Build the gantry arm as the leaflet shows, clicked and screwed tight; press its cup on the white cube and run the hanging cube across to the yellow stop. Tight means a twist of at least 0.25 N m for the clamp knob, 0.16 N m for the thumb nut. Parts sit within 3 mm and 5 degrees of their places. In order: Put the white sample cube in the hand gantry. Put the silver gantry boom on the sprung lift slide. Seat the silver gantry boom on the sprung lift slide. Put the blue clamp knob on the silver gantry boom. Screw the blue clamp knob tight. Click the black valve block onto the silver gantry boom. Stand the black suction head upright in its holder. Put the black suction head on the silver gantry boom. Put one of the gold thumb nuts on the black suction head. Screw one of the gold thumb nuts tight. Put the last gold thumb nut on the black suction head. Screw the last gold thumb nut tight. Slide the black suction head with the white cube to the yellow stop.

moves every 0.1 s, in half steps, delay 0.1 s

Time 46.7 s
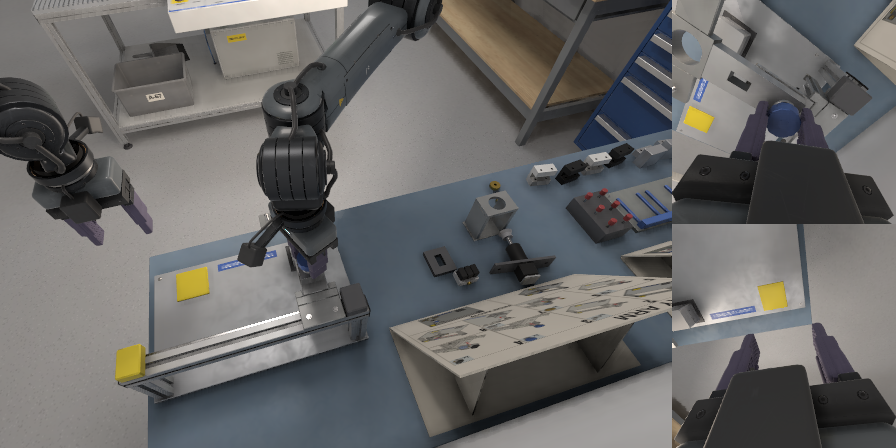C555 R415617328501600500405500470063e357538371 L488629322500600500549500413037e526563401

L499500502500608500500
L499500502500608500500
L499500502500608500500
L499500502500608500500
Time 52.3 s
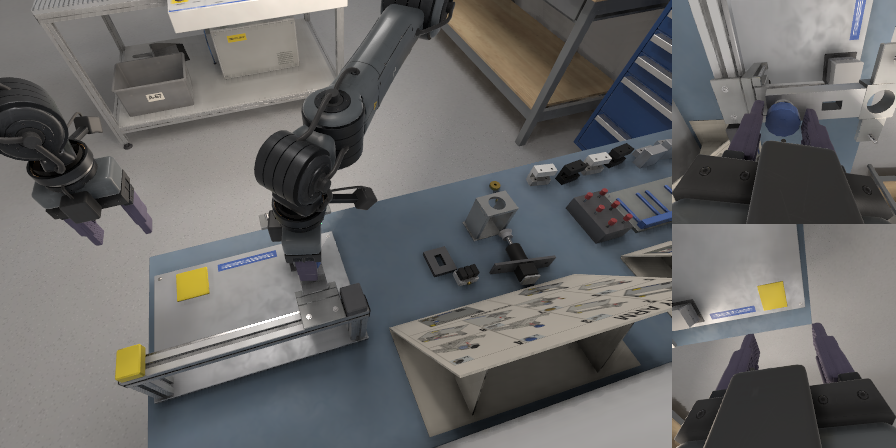C555 R415617328501600500405500470063e357538371 L488629322499600500474499596046e529564402

L498500499498394499500
L498500499498392499500
L500500500500392500500e482496493
L500500500500392500500
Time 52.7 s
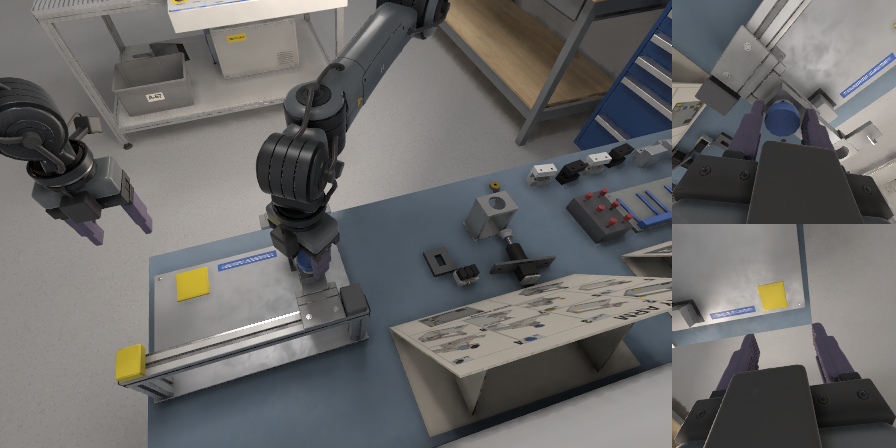C555 R415617328501600500405500470063e357538371 L488629322500600500411500546046e526564402

L500500500500392500500
L500500500501392498500
L500500500501392498500
L500498500500394500500e488496490
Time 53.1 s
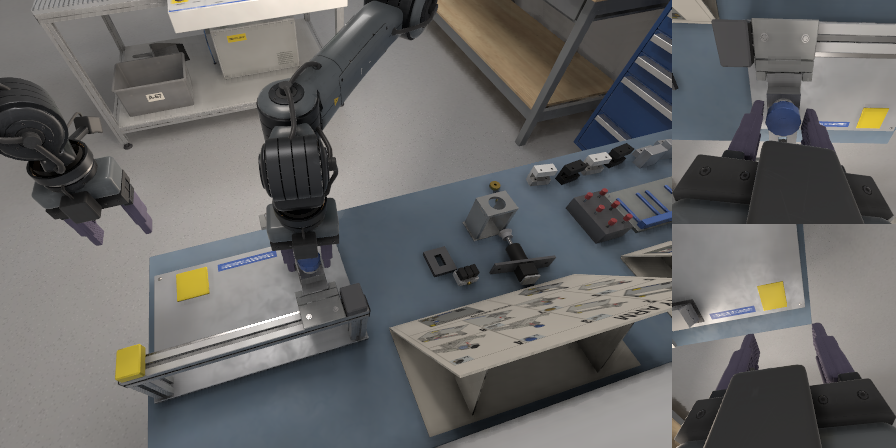C555 R415617328501600500405500470063e357538371 L488629322500600500406500466046e521562399

L500500500500394500500e500500497
L502500501501392498500e504500498
L500500500500392500500e500498497
L500500500498392499500e498500499
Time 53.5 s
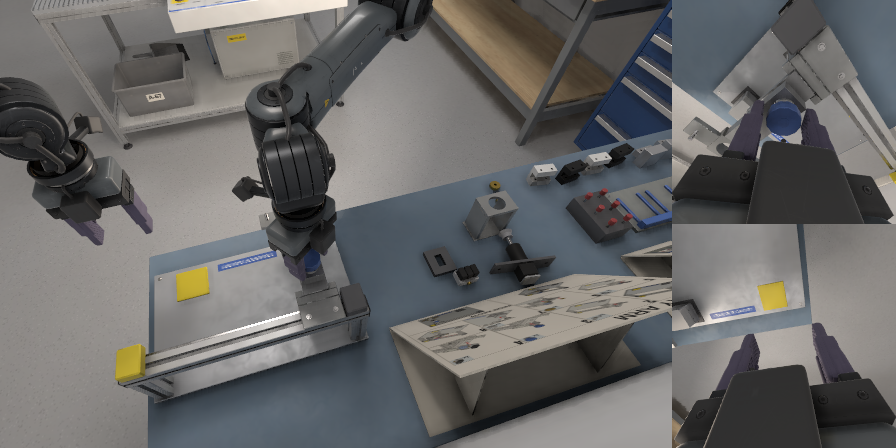C555 R415617328501600500405500470063e357538371 L488628322500600500461500408046e521562399

L499500502500392500500e501500498
L500500500500392500500e503500500
L501500498500392500500e502500501
L500500500500392500500e502500501
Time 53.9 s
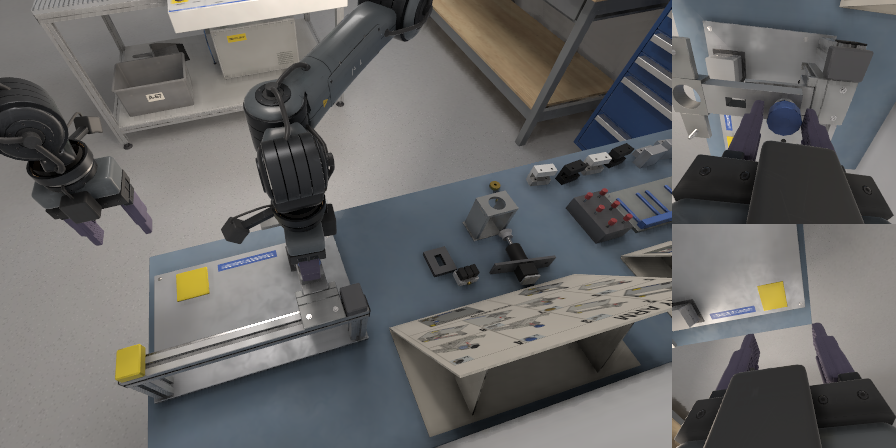C555 R415617328501600500405500470063e357538371 L488629322500600500550500414046e521562399

L500500500500390500500e498500499
L500500500500390500500e497500500
L500500500500412500500e500500500
L500500500500456500500
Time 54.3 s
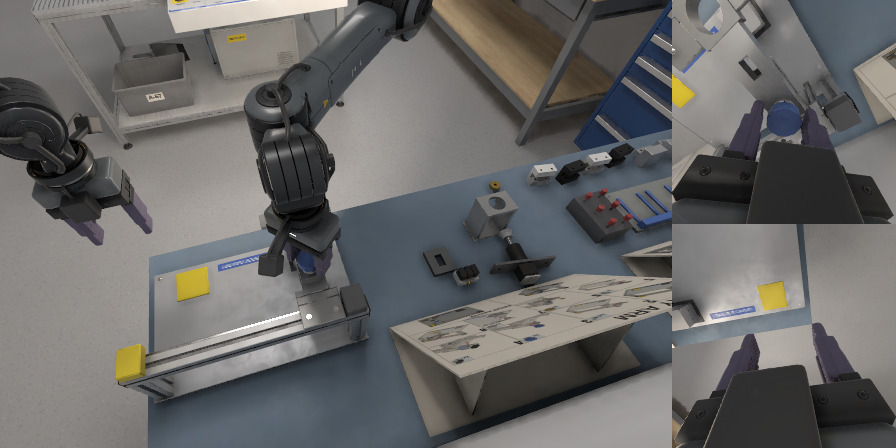C555 R415617328501600500405500470063e357538371 L488629322500600500595500467046e521562399

hold
hold
L500500500500500500486
hold
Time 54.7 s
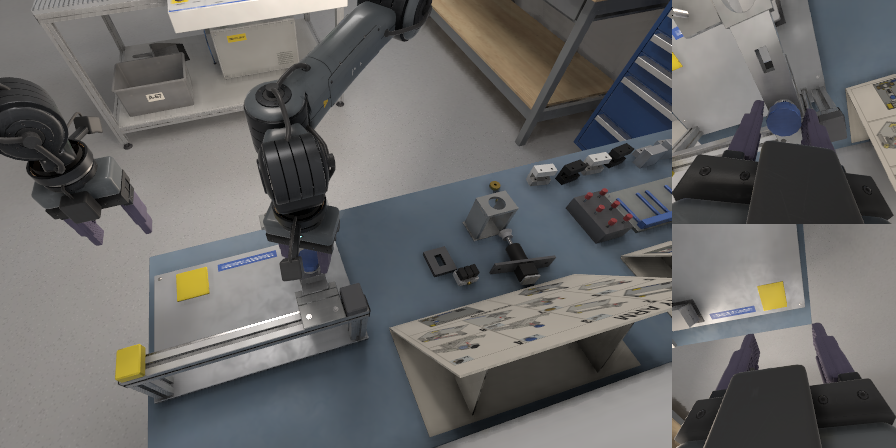C555 R415617328501600500405500470063e357538371 L488629322500600500598500478046e521562399

hold
hold
L499500502
hold
L499500502500522500493
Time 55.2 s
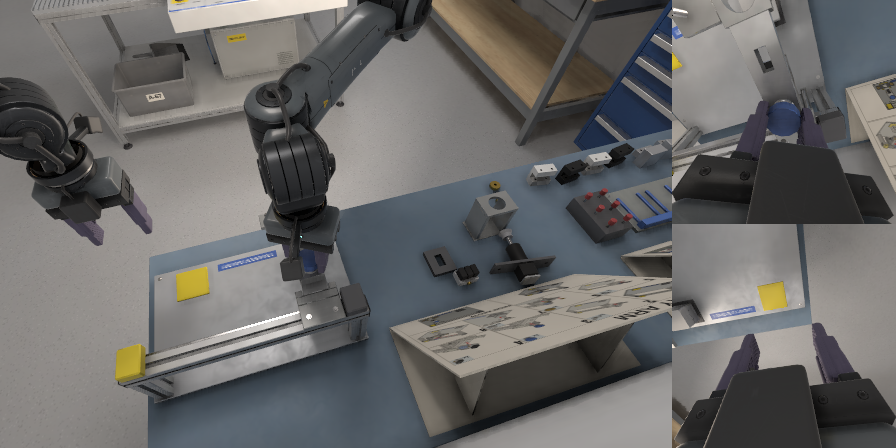C555 R415617328501600500405500470063e357538371 L488629322500600500597500476036e521562399

L499500502500564500504
L499500502500596500500
L499500502500608500500
L499500502500610500500
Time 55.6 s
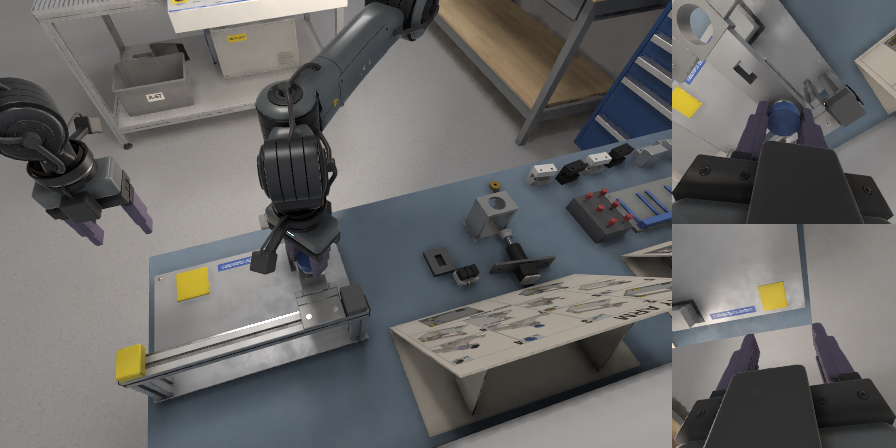C555 R415617328501600500405501470063e357538371 L488629322500600500558500418036e525563401

L500500500500610500500
L500500500500608500500
L499500502500608500500
L499500502500608500500
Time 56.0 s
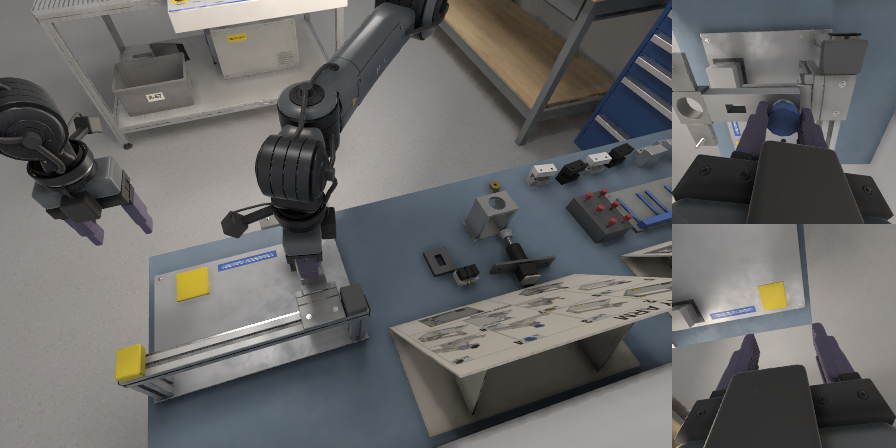C555 R415617328501600500405500470063e357538371 L488629322500600500489500401036e528564402

L499500502500608500500
L499500502500608500500
L499500502500608500500
L499500502500608500500
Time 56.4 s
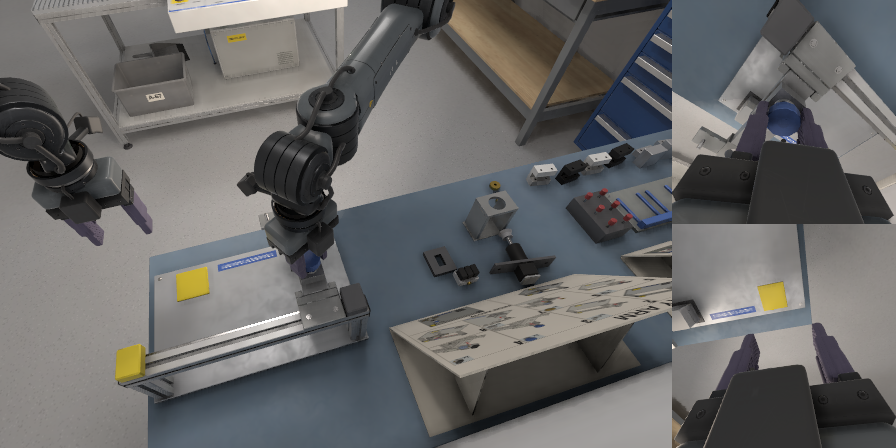C555 R415617328501600500405500470063e357538371 L488629322500600499413500450036e530564402

L499500502500608500500
L499500502500608500500
L499500502500608500500e502496476
L499500502500608500500
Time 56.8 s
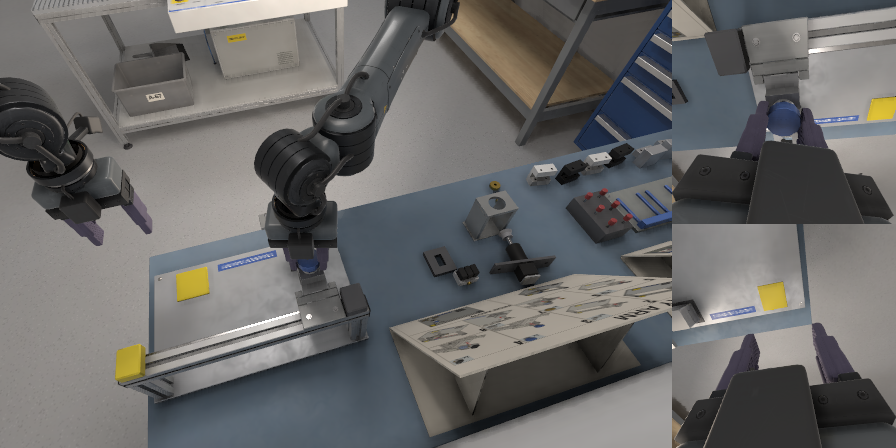C555 R415617328501600500405500470063e357538371 L488629322500600499402500520036e531564399

L499500502500608500500
L499500502501608498500
L499498502501608498500
L500498500500608500500
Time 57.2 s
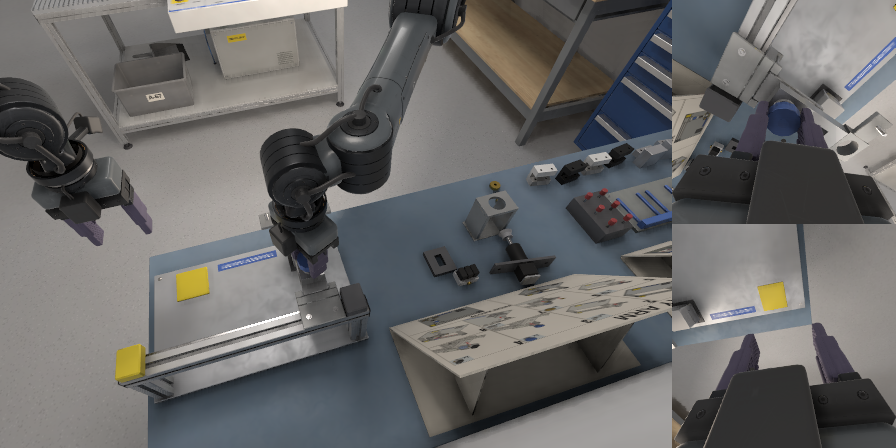C555 R415617328501600500405500470063e357538371 L488629322500600500448500586036e532562392

L500498500500608500500
L500498500500608500500e511488468
L500498500500608500500e504494485
L500498500500606500500e500498497
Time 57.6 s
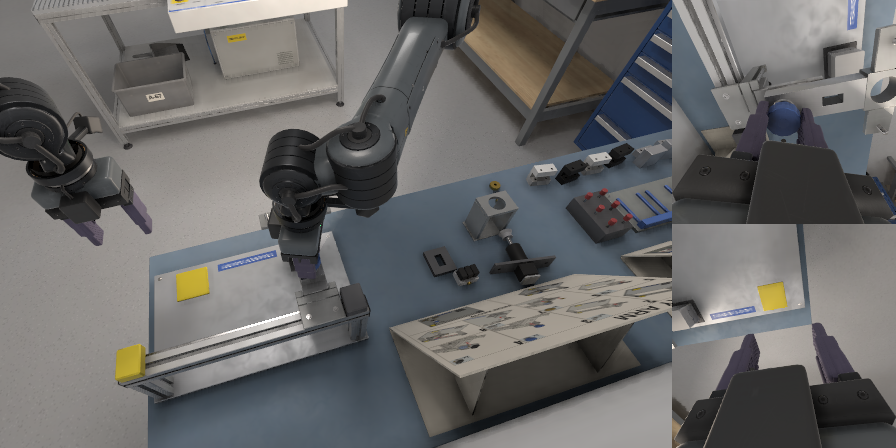C555 R415617328501600500405500470063e357538371 L488629322500600500538500593036e534560386

L500498500500606500500e498498496
L500498500500608500500e500498494
L500498500500610500500e498500499
L500498500500608500500e496500502
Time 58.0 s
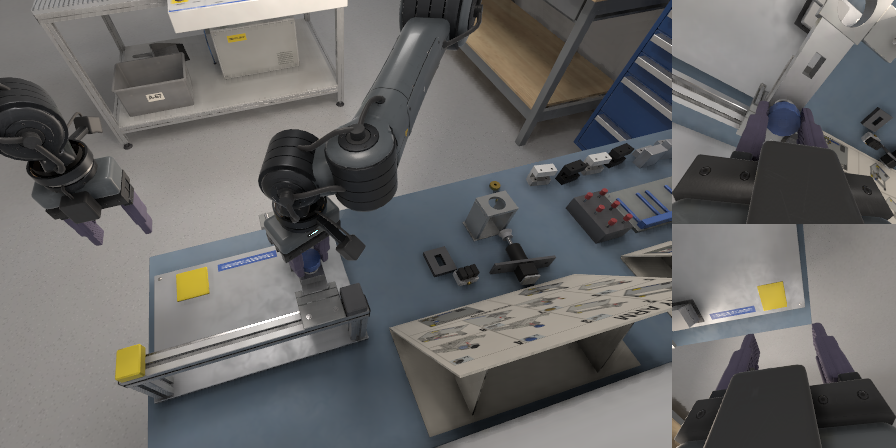C555 R415617328501600500405500470063e357538371 L488629322500600500594500535036e535560385

L500498500500608500500e496500502
L500498500500608500500e496500502
L500498500500608500500e497500500
L500498500500610500500e497500500
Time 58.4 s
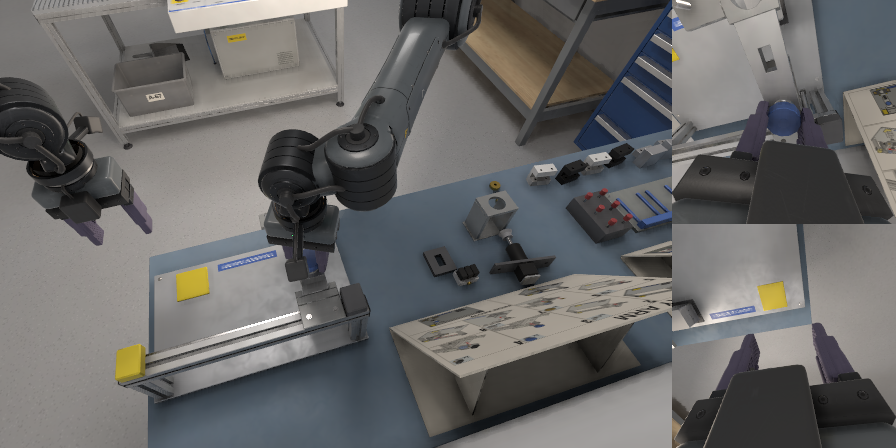C555 R415617328501600500405500470063e357538371 L488629322500600500589500455036e535560385

L500498500500610500500e500498497
L500498500500588500500
L500498500500544500500
L500498500500512500500
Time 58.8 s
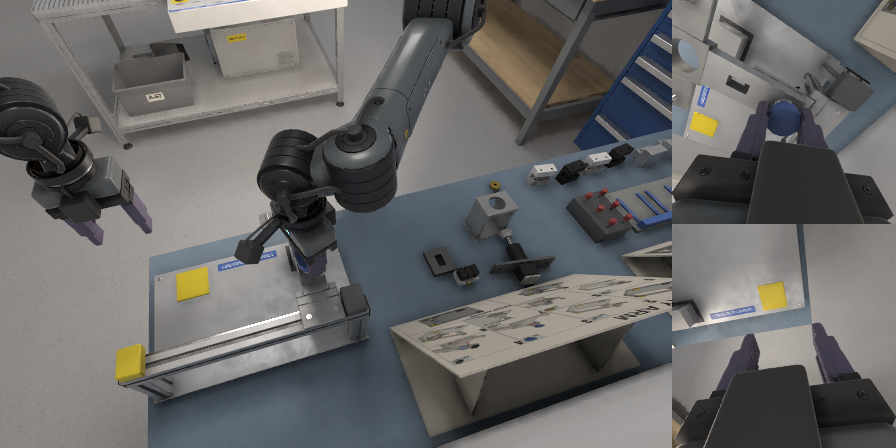C555 R415617328501600500405500470063e357538371 L488629322500600500556500417036e536559383

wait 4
L500496500
hold
hold
L500496500500500500510
hold
hold
hold
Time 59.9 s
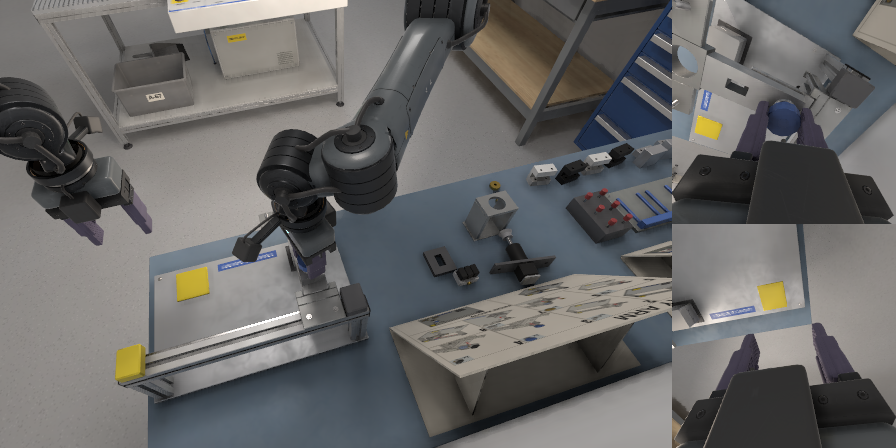C555 R415617328501600500405500470063e357538371 L488629322500600500556500417036e536559383

hold
hold
L500500500500478500500e485508521
L500500500500436500500
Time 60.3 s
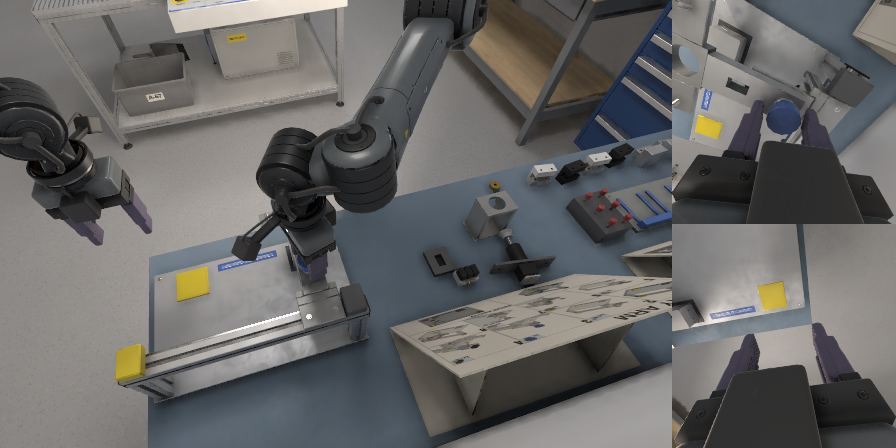C555 R415617328501600500405500470063e357538371 L488628322500600500561500421046e535559384

L499502504500404500500
L500500500500392500500
L500500500500392500500
L499500502498392499500
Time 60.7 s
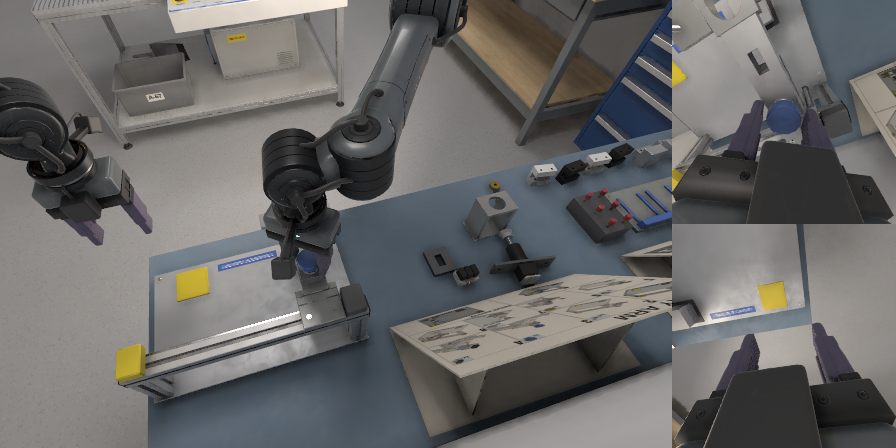C555 R415617328501600500405500470063e357538371 L488628322499600501599501487046e531562393

L500500503498392499500
L502500501500394500500
L500500500500394500500
L498500499498392499500
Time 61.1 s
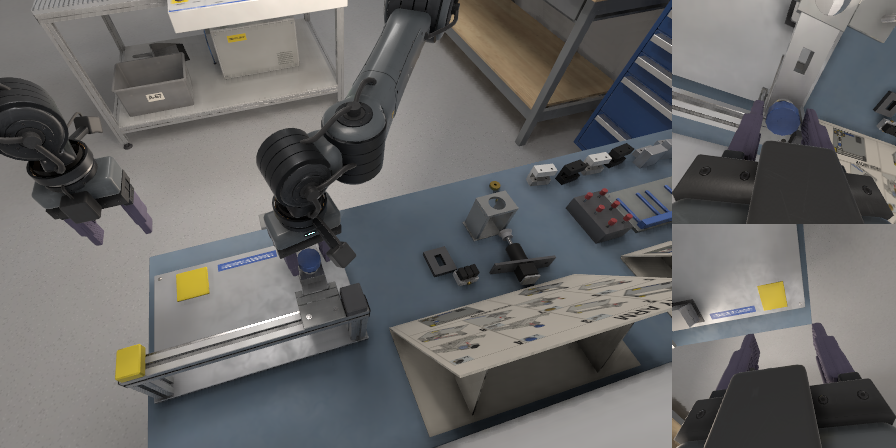C555 R415617328501600500405500470063e357538371 L488628322499600501577500564046e530563399

L500500500498392499500
L500500500500392500500
L500500500500394500500
L500500500500394500500
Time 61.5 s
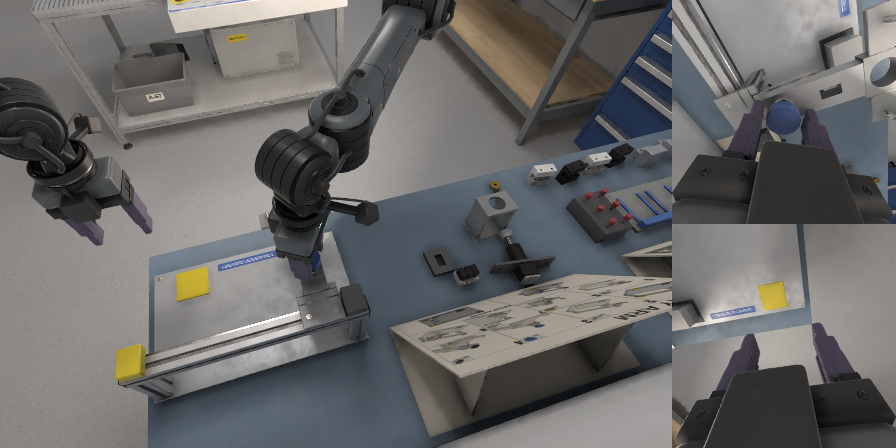C555 R415617328501600500405500470063e357538371 L488628322499600500505500600046e529564402

L500500500500392500500
L498500499500392500500
L498500499498392499500
L500500500500392497500
